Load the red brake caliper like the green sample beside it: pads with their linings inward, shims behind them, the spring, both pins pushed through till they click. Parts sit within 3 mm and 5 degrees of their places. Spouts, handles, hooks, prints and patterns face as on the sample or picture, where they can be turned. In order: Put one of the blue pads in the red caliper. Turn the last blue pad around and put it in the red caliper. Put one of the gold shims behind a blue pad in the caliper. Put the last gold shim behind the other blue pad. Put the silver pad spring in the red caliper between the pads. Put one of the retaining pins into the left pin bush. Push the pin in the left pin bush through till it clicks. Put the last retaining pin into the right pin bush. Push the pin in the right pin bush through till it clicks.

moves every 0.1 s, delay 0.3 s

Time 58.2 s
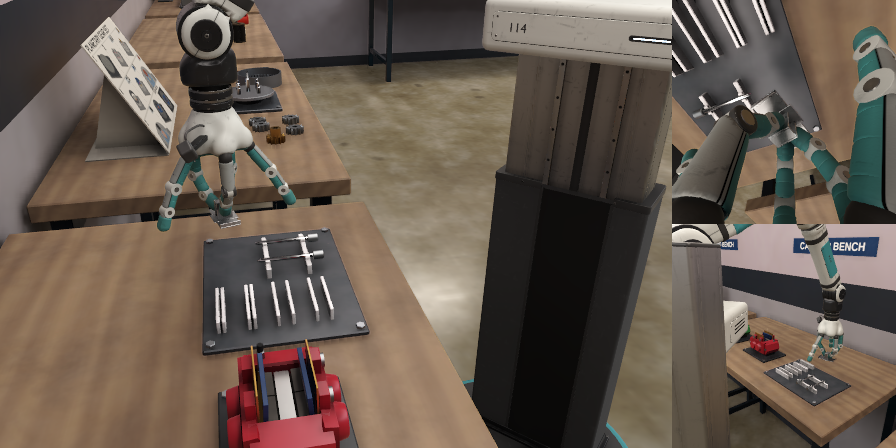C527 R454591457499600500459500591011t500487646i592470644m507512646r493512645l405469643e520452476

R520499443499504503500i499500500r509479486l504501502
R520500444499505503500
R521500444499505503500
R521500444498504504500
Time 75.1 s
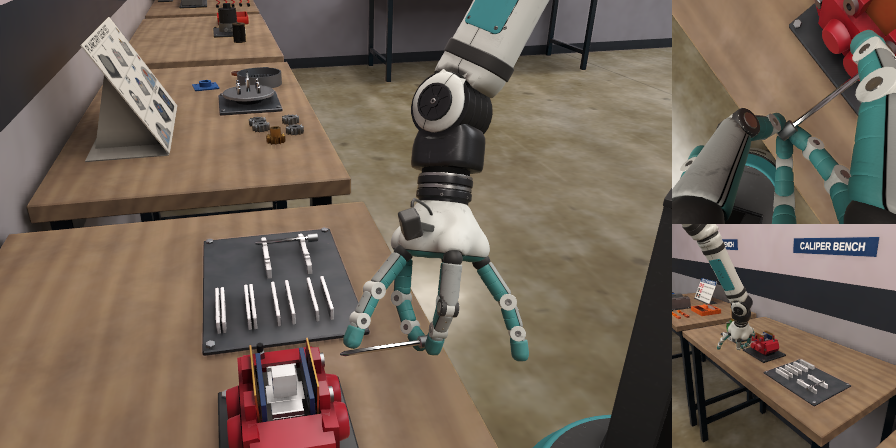C527 R522603378489585449484549585007t500489646i590471645m506510646r494510646l411471645e583465431

R502499493
hold
hold
Ri499500501m488478483r512479484
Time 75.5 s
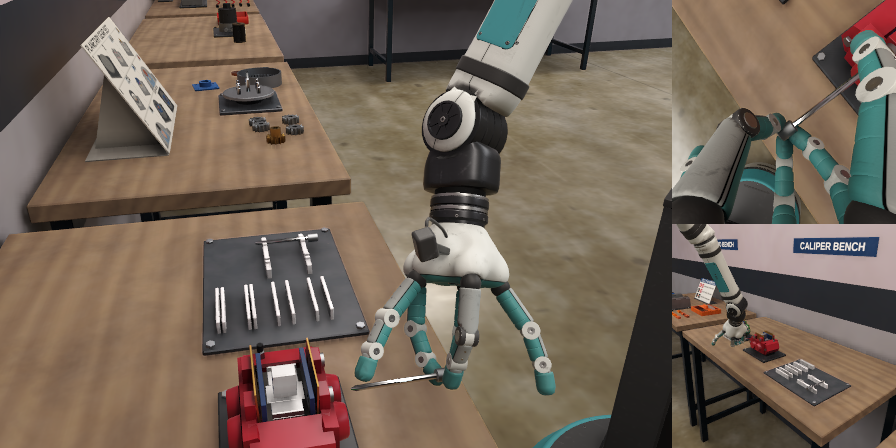C527 R523603370489582444484554582007t500489646i590471645m506510646r494510646l411471645e583467428

hold
hold
hold
R501499502
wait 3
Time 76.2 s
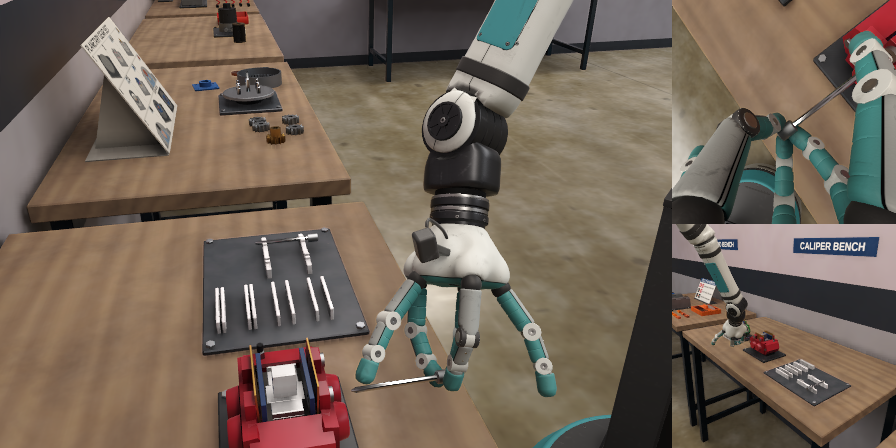C527 R523603370489582444484554582007t500489646i589471645m506510646r493510646l411471645e583467428

R498500499
R495500498500501500500
R493499498
R493499499500501500500
R494499500
